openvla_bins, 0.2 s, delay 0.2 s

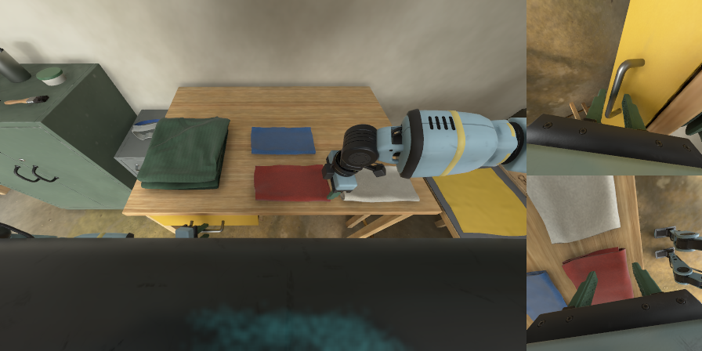R 213 34 569, 0 47 88, 1 88 -47, 62. L -215 206 648, 25 -12 96, -1 -99 -12, 30. Base. Head 0 57. Camera 1353, 0 -54 -84

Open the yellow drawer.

128 128 128 128 128 128 145 129 128 130 128 128 128 69 128 128 128 128 128
